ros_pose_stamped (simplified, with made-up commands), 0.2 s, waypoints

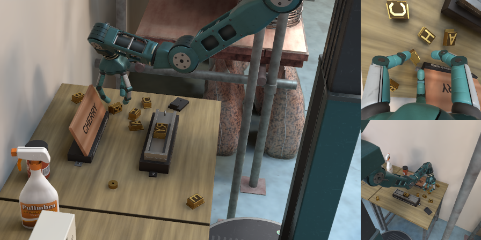R 535 -139 813, -14 11 -98, 18 98 8, 52, tips 0 -34 152, 30 17 153, -30 17 153. Camera 227 1406 1791, 5 -83 -56, -99 -11 6
pose: {position: {x: 0.5347, y: -0.1386, z: 0.8130}, orientation: {x: -0.089, y: -0.992, z: -0.049, w: 0.073}}
gripper: {position: 0.0516}
thumb: {thumb_x: 0.0000, thumb_y: -0.0337, thumb_z: 0.1524}
index: {index_x: 0.0296, index_y: 0.0171, index_z: 0.1529}
middle: {middle_x: -0.0297, middle_y: 0.0172, middle_z: 0.1530}

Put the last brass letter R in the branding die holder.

pose: {position: {x: 0.5336, y: -0.1388, z: 0.8062}, orientation: {x: -0.089, y: -0.992, z: -0.049, w: 0.073}}
thumb: {thumb_x: 0.0000, thumb_y: -0.0338, thumb_z: 0.1524}
index: {index_x: 0.0296, index_y: 0.0173, index_z: 0.1528}
middle: {middle_x: -0.0297, middle_y: 0.0174, middle_z: 0.1529}
